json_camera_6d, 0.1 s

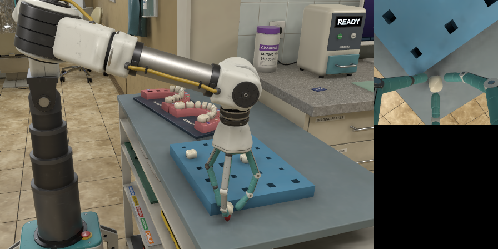R 92 182 867, -2 93 37, 68 28 -68, 33, tips 0 -23 199, 20 12 200, -20 12 199. Base. Camera 527, 2 -93 -37
{"arm": {"position": [0.092, 0.182, 0.867], "rotation": [0.736, -0.239, 0.634, 0.677, 0.284, -0.679], "gripper": 0.033, "thumb": [0.000, -0.023, 0.199], "index": [0.020, 0.012, 0.200], "middle": [-0.020, 0.012, 0.199]}, "base": [0.000, 0.000, 0.000]}

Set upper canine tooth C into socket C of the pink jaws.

{"arm": {"position": [0.092, 0.182, 0.867], "rotation": [0.736, -0.241, 0.633, 0.677, 0.284, -0.679], "gripper": 0.028, "thumb": [0.000, -0.018, 0.199], "index": [0.015, 0.009, 0.200], "middle": [-0.016, 0.010, 0.199]}, "base": [0.000, 0.000, 0.000]}
